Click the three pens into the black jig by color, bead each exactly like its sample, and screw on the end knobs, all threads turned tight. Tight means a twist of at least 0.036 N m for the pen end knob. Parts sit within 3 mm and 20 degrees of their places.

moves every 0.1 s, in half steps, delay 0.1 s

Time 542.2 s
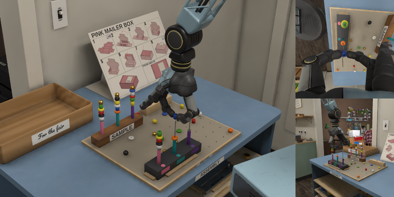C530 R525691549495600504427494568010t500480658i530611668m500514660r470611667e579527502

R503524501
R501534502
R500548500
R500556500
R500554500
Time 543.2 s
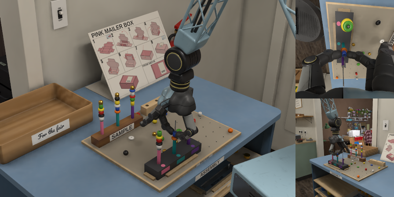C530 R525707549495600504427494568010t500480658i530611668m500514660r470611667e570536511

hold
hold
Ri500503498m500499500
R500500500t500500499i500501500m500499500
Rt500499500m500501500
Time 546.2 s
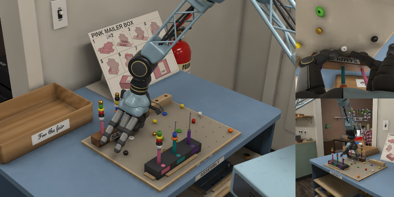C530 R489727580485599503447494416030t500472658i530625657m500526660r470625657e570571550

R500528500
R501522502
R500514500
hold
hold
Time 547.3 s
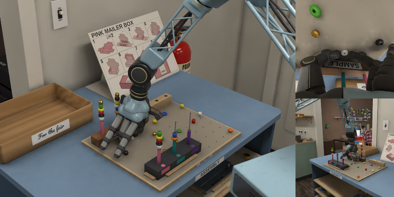C530 R488732580485599503446494416022t500476657i530625657m500521660r470625657e568574552

Rt500503500m500495500
Rt500504500m500495500
Rm500495500
Rt500500499i500499501m500499499
Rt500500499i500495505m500498498r500497503
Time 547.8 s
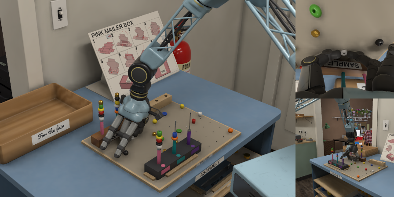C530 R488732580485599503446494416014t500478658i530625657m500516661r470625657e568574552

R500498500i500493506r500495505
R500492500i500493506r500494505
R500486500t500502500i500495504m500498500r500495504
R502480499i500495503m500498500
R502478499i500496503
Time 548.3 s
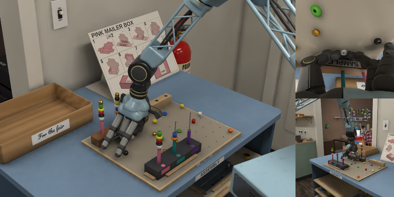C530 R488730580484599503446494416014t500478657i530617663m500515659r470615665e568573551

R501480502t500502500i500496503m500497499r500502498
R501486502i500496503
Ri500497502
Rt500503499
hold
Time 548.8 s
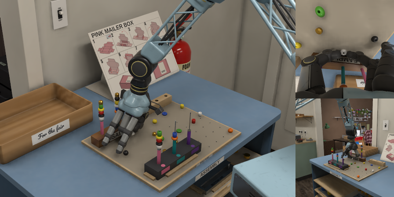C530 R489727580484599503446494416013t500478658i530611668m500515660r470612668e570571550

R502496499500502500500
R515472487500520500500
R532444471500538500500
R545422458500554500500
R551416453500560500500
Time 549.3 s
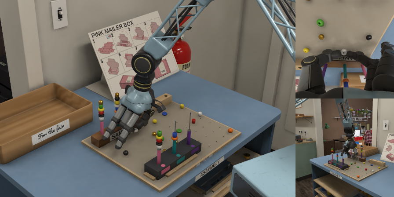C530 R493719576485599506432494427013t500478658i530611668m500515660r470611668e570564545

R554414453500564500500
R556412452499566498500
R556410450499568498500
R560408448499570498500
R566418442498574497500
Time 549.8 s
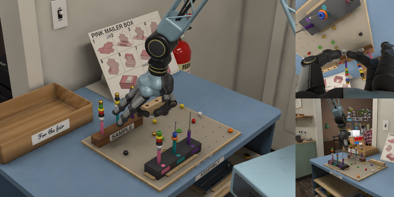C530 R507697564490599513403493477013t500478658i530611668m500515660r470611668e573539519

R572440436498578497500
R567476439498570497500
R556510450499554498500
R537524468499534498500
R517518486
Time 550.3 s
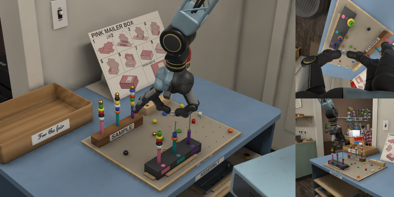C530 R524689550499599516406493535013t500478658i530611668m500515660r470611668e576526496

R504506495499504498500
hold
hold
R498508501499500494500
R498518501498500492500
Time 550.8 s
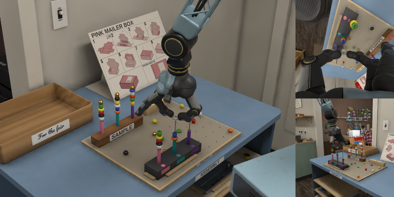C530 R525690549500599516408494538013t500478658i530611668m500515660r470611668e575526495

R498532501
R500542500499500498500
R502548499
R501548502
R501530502
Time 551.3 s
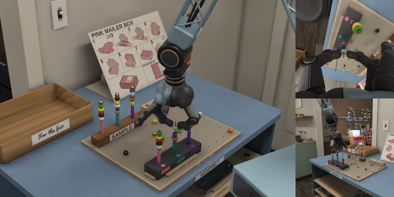C530 R525699549504599514408498539013t500478658i530611668m500515660r470611668e568531499

hold
hold
R500500500
hold
Rt500501499m500498499r500503498
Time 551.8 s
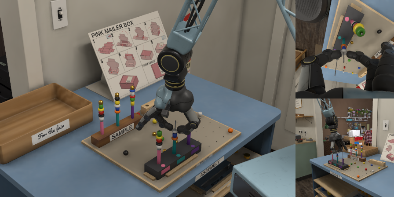C530 R525703549504599514408498539013t500478658i530611668m500515660r470611668e565533501

R500500500t500501500m500499500r500501500
Rt500499500m500501500
R500498500
R500494500t500498500m500502500r500498501
R500486500t500496500i500505496m500506500r500505497
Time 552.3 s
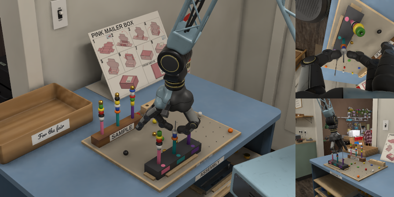C530 R525702549504599514408498539014t500478658i530611668m500515660r470612668e565533501

R501470502t500494500i500509493m500509500r500509493
R501446506498502501500t500496500i500511492r500511491
R502438529499504503500t500498500i500509493r500509493
R505444569498508504500r500506495
R503464599496510505500i500502498
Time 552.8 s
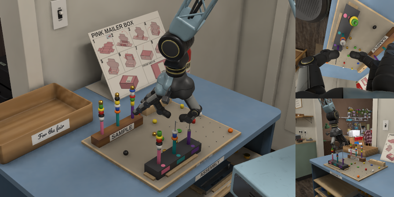C530 R525691553503599514409497540028t500473658i530623659m500524660r470622659e572529498

R504480617495510507500i500504497
R504488617495510507500r500501499
R503490618497510506500i500503497
R491492618498510508500
R477492614498512508500
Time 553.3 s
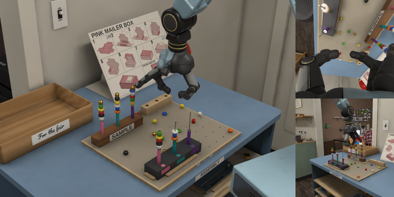C530 R525687579499599510412494548028t500473658i530625657m500525660r470624657e578533513

R458496604498512508500
R435504592499510507500
R432532571499510507500
R449570547499508507500
R471602526501506506500
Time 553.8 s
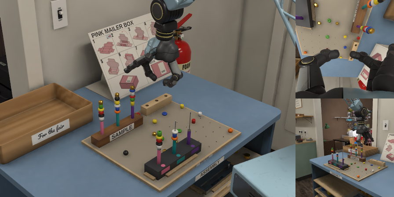C530 R514688605494600508418491557028t500473658i530625657m500525660r470625657e574546529

R489616509503504505500
R496618498502504503500
R502616495
R501600497502502503500
R501574497502502503500
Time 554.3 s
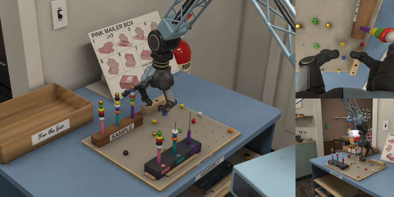C530 R510719608491599507421488560028t500473658i530625657m500525660r470625657e566562542

R501542497
R500518500
R500506500500500500500
hold
R502498499
hold
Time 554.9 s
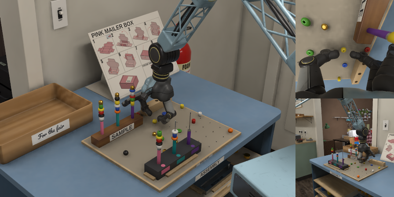C530 R510727608490599508422487561028t500473658i530625657m500525660r470625657e564569546

hold
R500498500
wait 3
R500512500t500501500
R500522500
R500528500
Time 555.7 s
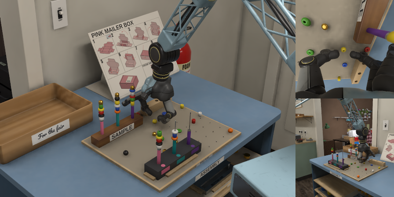C530 R510727608490599508422487561028t500473658i530625657m500525660r470625657e564569546

R500524500
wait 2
R500502500
hold
Rt500501500m500498500
Rt500504500m500495500
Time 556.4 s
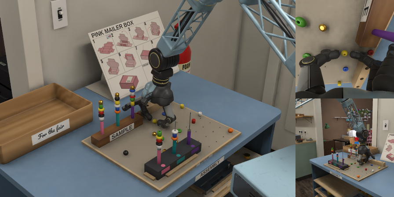C530 R510732608490599508422487561027t500474658i530625657m500525660r470625657e562572547

R500500500
Rm500495500
Rt500503500m500495500
Rt500503500m500495500
Rt500503500m500495500
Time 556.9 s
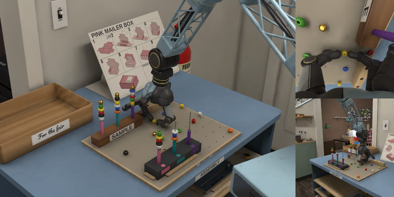C530 R510732608490599508422487561017t500478658i530625657m500518660r470625657e562572547

Rt500504500m500495500
Rt500499500m500499500
Rt500500499i500496504m500498498r500496503
Ri500493506r500494505
R500496500t500503499i500493506m500496498r500493506
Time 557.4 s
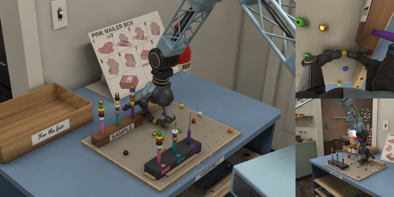C530 R510732608490599508422487561013t500479658i530624658m500515660r470623659e562572547

R500492500r500493506
R500484500i500495504r500492506
R500480500i500495504r500495503
R500478500m500497499r500497502
R500480500r500498501
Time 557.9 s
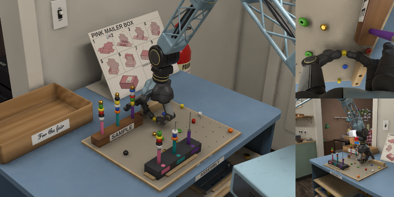C530 R510729608490599508422487561011t500480658i530615665m500514660r470612666e563570546

hold
R500494500
hold
hold
R500468500
R500436500
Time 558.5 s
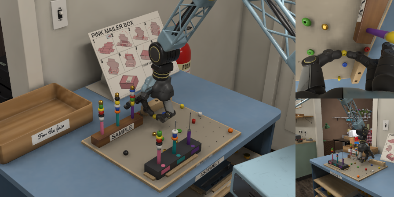C530 R510726608490599508422487561011t500480658i530613666m500515660r470611667e564568545

R500402500500502500500
R502388499
R500380500
R502380492497500499500
R507390471497502499500
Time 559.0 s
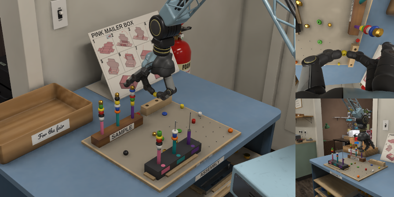C530 R510700608490599508422487561011t500480658i530613666m500515660r470611667e570554536

R513402446496504498500
R522426416
R527452397498504497500
R530478386498504497500
R529492385496504498500
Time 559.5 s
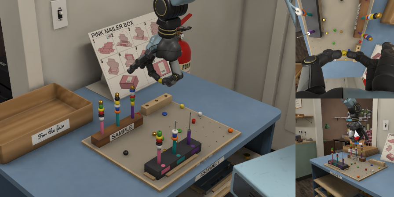C530 R515680589491599507424489564011t500480658i530613666m500515660r470611667e577537519

R529508385496504498500
R531522388496504498500
R527534390496504498500
R526540396496504498500
R522538414
